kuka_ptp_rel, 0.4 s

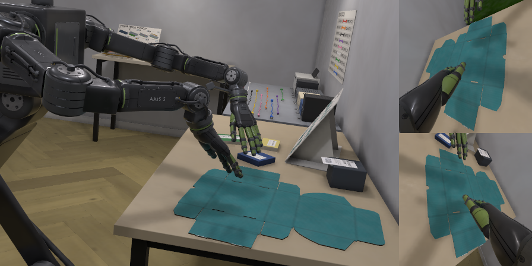R joints 73 40 -79 83 77 -62 2, 558 -166 880, -15 -11 -98, 75 64 -18, 29, tips 62 101 76, 26 139 103, 4 151 104, -17 143 100, -39 119 90. L joints 74 33 -77 59 91 -64 -34, 610 200 873, -10 14 -99, -56 81 17, 28, tips 56 -104 74, 27 -139 102, 4 -153 102, -18 -145 97, -40 -121 88. Torso joints 418. Base. Camera 681 -1288 1293, -12 96 -26, 98 15 11

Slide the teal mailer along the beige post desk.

R: PTP_REL {A1 -3.06, A2 -3.52, A3 -0.40, A4 -6.29, A5 -1.10, A6 3.44, A7 -2.92}
R: SET_thumb({thumb_x -2.1, thumb_y 0.9, thumb_z -0.7})
R: SET_index({index_x -0.5, index_y 1.0, index_z -0.1})
R: SET_little({little_x 0.8, little_y 0.0, little_z 0.3})
L: PTP_REL {A1 -2.78, A2 -4.19, A3 0.49, A4 -7.93, A5 -0.36, A6 2.34, A7 -4.91}
L: GRIP(27.9)
